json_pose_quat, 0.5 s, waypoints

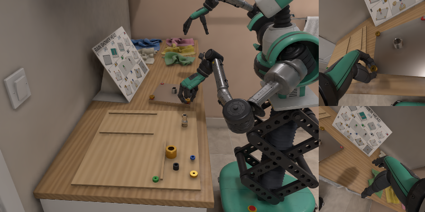R 399 -328 239, 0 0 -100, 100 0 0, 96, tips 15 -12 123, 21 106 124, 4 106 125, -13 107 122, -28 104 102. L 436 77 37, 0 -1 -100, -95 -31 1, 16, tips 15 -33 124, 23 -65 125, 6 -63 124, -10 -40 63, -21 -39 57. Base. Camera 446 1185 625, 10 -87 -49, -100 -10 -3
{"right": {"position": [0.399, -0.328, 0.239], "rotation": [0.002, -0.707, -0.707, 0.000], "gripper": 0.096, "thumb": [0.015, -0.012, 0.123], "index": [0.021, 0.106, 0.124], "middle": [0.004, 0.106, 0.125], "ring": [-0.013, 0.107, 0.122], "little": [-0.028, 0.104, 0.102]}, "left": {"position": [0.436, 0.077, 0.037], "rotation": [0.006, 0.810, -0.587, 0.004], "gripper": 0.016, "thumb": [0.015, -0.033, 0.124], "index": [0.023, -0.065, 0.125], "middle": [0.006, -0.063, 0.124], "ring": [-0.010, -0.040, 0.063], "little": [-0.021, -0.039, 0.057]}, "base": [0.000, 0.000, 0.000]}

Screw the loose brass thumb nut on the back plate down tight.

{"right": {"position": [0.400, -0.328, 0.239]}, "left": {"position": [0.438, 0.078, 0.037], "rotation": [0.006, 0.479, -0.878, 0.001], "gripper": 0.002, "thumb": [0.016, -0.044, 0.120], "index": [0.023, -0.058, 0.123], "middle": [0.006, -0.059, 0.123], "ring": [-0.010, -0.041, 0.058], "little": [-0.021, -0.040, 0.052]}}
